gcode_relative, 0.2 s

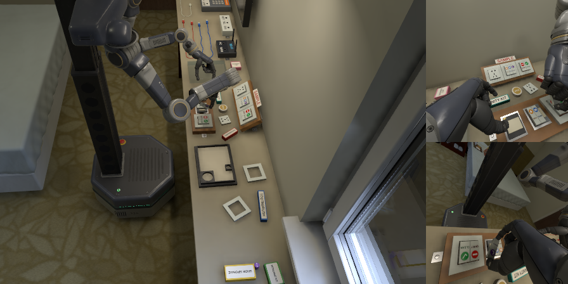R 414 -115 105, 0 0 -100, -83 56 0, 29, tips 16 17 124, 15 76 125, 6 45 63, -10 43 56, -22 42 51. L 430 52 126, 0 -53 -85, -100 0 0, 40, tips 15 -9 125, 15 -84 125, 6 -44 74, -10 -40 66, -21 -39 60. Base. Camera 255 -1356 1327, 11 63 -77, 99 -10 6

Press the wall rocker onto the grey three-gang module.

T1 G91 G1 X-4.3 Y7.8 Z-2.3 A0.0 B0.0 C7.9 S13.4
T2 G91 G1 X0.0 Y0.0 Z0.0 A0.0 B0.0 C0.0 S39.9
